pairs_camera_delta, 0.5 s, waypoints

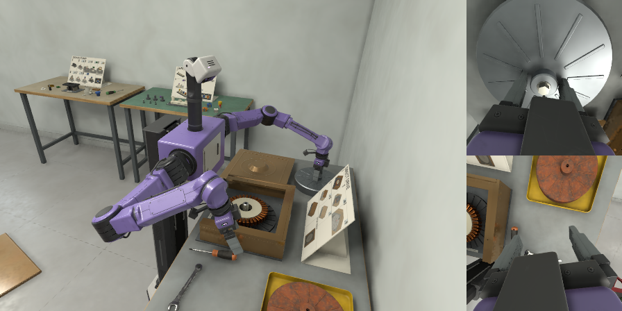R 7 257 934, 34 81 48, 10 48 -87, 94. L 480 118 1699, -3 88 47, -52 39 -76, 63. Base. Camera 941, 3 -88 -47

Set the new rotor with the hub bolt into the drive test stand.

L: position x=+0 y=-6 z=-4 grip=-24 | base forward=+0 left=+0 turn_left=+0.0
